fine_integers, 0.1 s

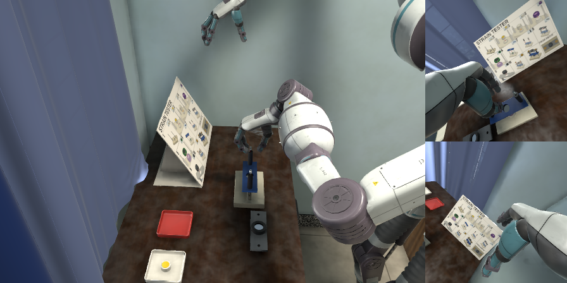R 529 -626 469, 0 0 -100, 100 0 0, 119, tips 21 -14 152, 30 130 154, 6 130 155. L 494 -291 197, 1 0 -100, -97 25 -1, 27, tips 22 -34 153, 34 -82 154, 9 -82 154. Base. Camera 786 710 976, -12 -80 -59, -99 16 -2
52906,-62596,46936,22177,22200,-4,11900,2128,-1356,15191,2995,12957,15361,573,13025,15452,49393,-29108,19713,-19234,24736,-192,2693,2160,-3441,15282,3357,-8159,15437,919,-8189,15422,0,0,0

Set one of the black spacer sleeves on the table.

52879,-62589,46951,22179,22206,15,11900,2124,-1353,15192,2996,12954,15362,572,13022,15453,48829,-32579,19705,-19225,24737,-308,2871,2168,-3329,15287,3359,-8260,15446,920,-8199,15391,-2,18,2
